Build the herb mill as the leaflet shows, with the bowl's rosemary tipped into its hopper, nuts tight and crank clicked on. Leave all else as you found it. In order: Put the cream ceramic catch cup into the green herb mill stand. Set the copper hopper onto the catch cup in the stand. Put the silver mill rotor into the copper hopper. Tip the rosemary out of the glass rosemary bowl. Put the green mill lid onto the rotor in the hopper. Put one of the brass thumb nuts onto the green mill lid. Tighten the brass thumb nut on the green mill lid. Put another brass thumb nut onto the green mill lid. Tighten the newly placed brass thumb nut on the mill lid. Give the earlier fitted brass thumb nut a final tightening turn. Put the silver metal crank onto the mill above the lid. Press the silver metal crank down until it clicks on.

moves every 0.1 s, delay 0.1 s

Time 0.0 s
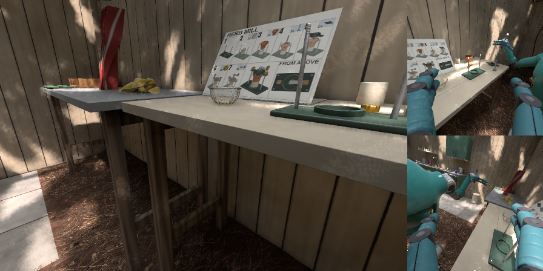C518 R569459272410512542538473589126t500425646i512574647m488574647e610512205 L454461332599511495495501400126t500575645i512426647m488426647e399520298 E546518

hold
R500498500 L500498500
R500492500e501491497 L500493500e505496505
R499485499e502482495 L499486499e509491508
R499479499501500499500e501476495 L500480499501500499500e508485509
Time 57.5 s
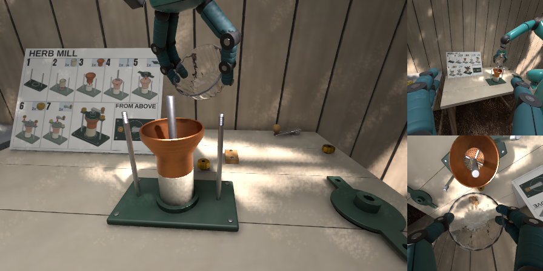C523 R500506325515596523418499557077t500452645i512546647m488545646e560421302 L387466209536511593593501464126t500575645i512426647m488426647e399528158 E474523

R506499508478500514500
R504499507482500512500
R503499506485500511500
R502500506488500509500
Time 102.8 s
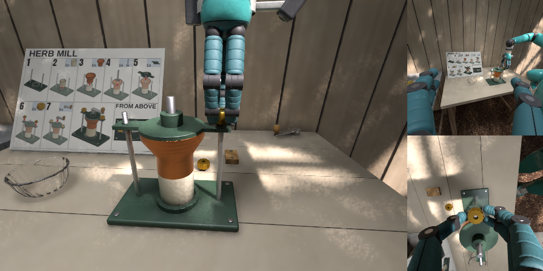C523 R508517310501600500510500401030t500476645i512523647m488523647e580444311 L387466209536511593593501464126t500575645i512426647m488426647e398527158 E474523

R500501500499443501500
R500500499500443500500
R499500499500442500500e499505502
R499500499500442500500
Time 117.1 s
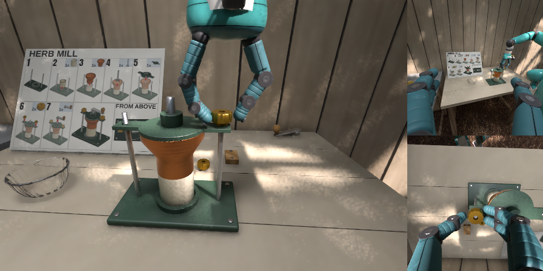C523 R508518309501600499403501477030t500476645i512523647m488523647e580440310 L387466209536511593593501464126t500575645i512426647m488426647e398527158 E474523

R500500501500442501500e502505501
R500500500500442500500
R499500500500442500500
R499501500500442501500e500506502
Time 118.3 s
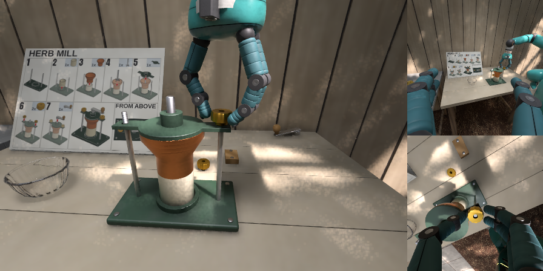C523 R508517309501600500595499470030t500476645i512523647m488523647e581447312 L387466209536511593593501464126t500575645i512426647m488426647e398527158 E474523

R500500500500487500500
R500500500
hold
R500500500500501500500t500504500i500496500m500495500
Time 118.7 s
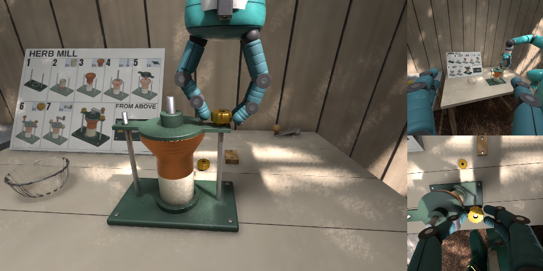C523 R507518309501600500600499491030t500476645i512523647m488523647e581447312 L387466209536511593593501464126t500575645i512426647m488426647e398527158 E474523

R500500500500502500500t500505500i500495500m500494500
R500500500500502500500i500495500
R500500500500503500500t500505500i500495500m500494500
R500500500500505500500t500499500i500499500m500494500
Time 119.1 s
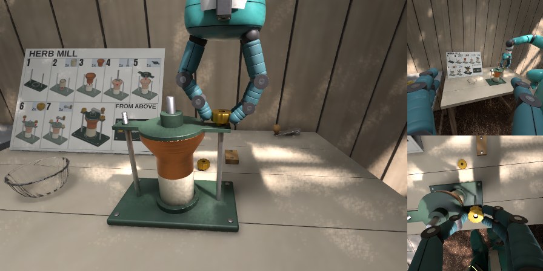C523 R507518309501600500599499488022t500479646i512519647m488518647e581447312 L387466209536511593593501464126t500575645i512426647m488426647e399527158 E474523

R500500500500509500500t500502499i500498499m500498499
R500500500500515500500t500511496i500492497m500492497
R500500501500532500500t500521491i500485494m500486493
R500500501500550500500t500527487i500480492m500481491e500494498
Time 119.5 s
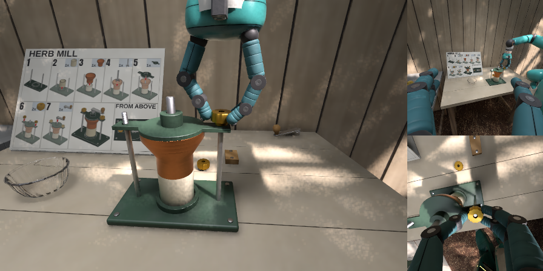C523 R507518309501600499595499469020t500480645i512518646m488516647e581447312 L387466209536511593593501464126t500575645i512426647m488426647e398527158 E474523

R501500501500558500500t500525488
R501499501500559499500
R502499501500560499500e499493498
R502499500500560499500
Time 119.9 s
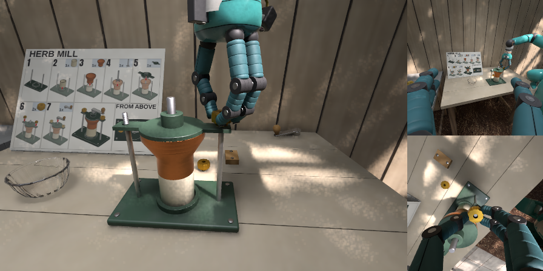C523 R507518310500600499539499408018t500481645i512517646m488515646e580445311 L387466209536511593593501464126t500575645i512426647m488426647e399527158 E474523

R502499500500559499500
R502499499500559499500e500493498
R502499499500559499500
R502499498500559499500e500492497
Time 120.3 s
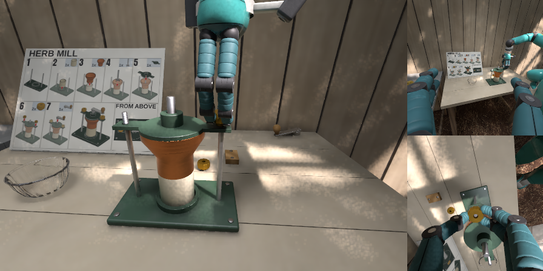C523 R508518310500600500453500412018t500481645i512517646m488515646e580442310 L387466209536511593593501464126t500575645i512426647m488426647e398527158 E474523

R502499498500559499500
R502499497500559499500
R502500497500559500500e500492497
R501499497500559500500
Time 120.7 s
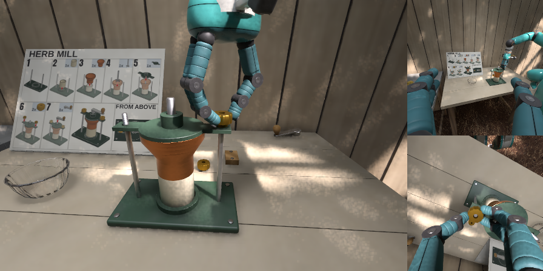C523 R508518310501600500402500481018t500481645i512518646m488515646e580439309 L387466209536511593593501464126t500575645i512426647m488426647e399528158 E474523

R501499497500559499500
R500499497500559499500e497493498
R500499497500559499500
R499499497500559500500e497492497
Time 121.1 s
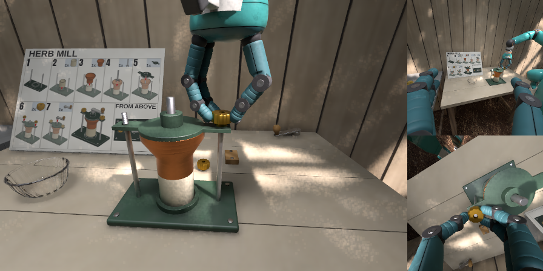C523 R508518310501600500424501565018t500482645i512518646m488515646e579436308 L387466209536511593593501464126t500575645i512426647m488426647e398527158 E474523

R499499497500559500500
R498499498500560500500
R498499498499559500500e495491497
R498499499500559500500
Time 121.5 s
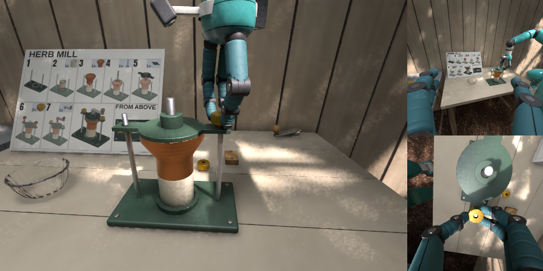C523 R508518309500600500502500600018t500482645i512518646m488515646e578433307 L387466209536511593593501464126t500575645i512426647m488426647e398528158 E474523

R498499499500560499500
R498499500500560499500e495492497
R498499500500559500500
R499499501500555500500e496489495
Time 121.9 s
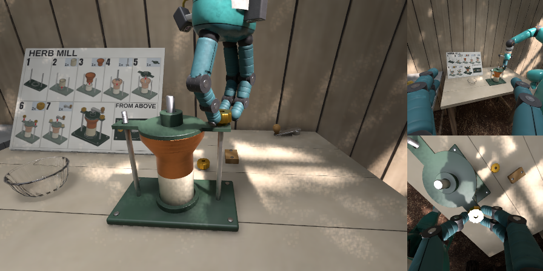C523 R508518309501600499579500561018t500482645i512518646m488515646e576430306 L387466209536511593593501464126t500575645i512426647m488426647e398527158 E474523

R499499501500534500500
R499499501500513500500
hold
hold
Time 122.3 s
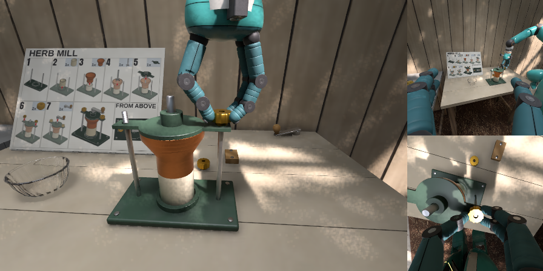C523 R507518309501600499597500523018t500482645i512518646m488515646e575428305 L387466209536511593593501464126t500575645i512426647m488426647e398527158 E474523

Rt500519492i500485494m500486495
Rt500506498i500495499m500495499
Rt500499500i500501500m500501500
Rt500498500i500502500m500502500
Rt500497500i500503500m500503500
Rt500496500i500504500m500504500
Rt500493500i500506500m500509500
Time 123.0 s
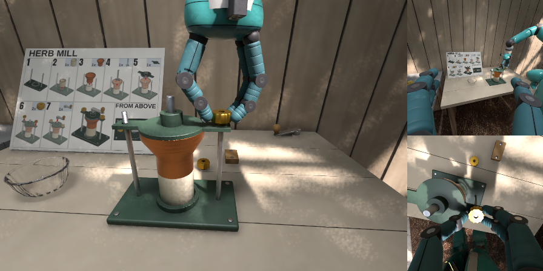C523 R507517309500600499597500523024t500479645i512521647m488519647e575428305 L387466209536511593593501464126t500575645i512426647m488426647e398527158 E474523

Rt500495500
Rm500506500
Rt500499500m500502500
hold
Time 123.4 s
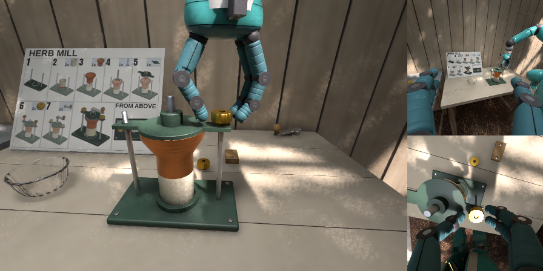C523 R507518309500600499597500523036t500473645i512526647m488527647e575428305 L387466209536511593593501464126t500575645i512426647m488426647e398527158 E474523

hold
hold
hold
R500501500
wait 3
R501489499t500496500i500504500m500503500
